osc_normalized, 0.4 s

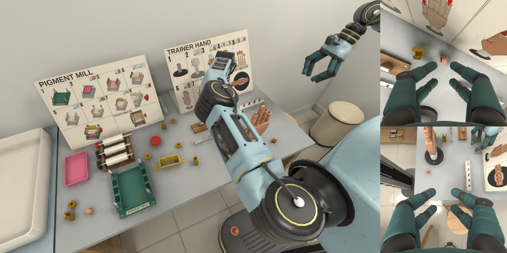R 403 -242 237, 1 50 -87, 100 -2 0, 26, tips 18 -21 131, 19 21 131, -19 21 131, -19 -21 131. L 586 33 56, 0 0 -100, 42 -91 0, 22, tips 19 19 131, 19 -19 131, -19 -19 131, -19 19 131. Base. Camera 60 401 676, 57 -23 -79, -41 -91 -3

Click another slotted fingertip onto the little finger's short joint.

[0.000, 0.000, 0.000, 0.000, 0.000, 0.000, 0.53, 0.000, 0.000, 0.000, 0.000, 0.000, 0.000, 0.000, 0.000, 0.000, 0.000, 0.000, 0.000, 0.001, -0.006, -0.148, -0.008, -0.001, 0.034, 0.60, 0.000, 0.000, 0.000, 0.000, 0.000, 0.000, 0.000, 0.000, 0.000, 0.000, 0.000, 0.000, 0.000, 0.000, 0.000]
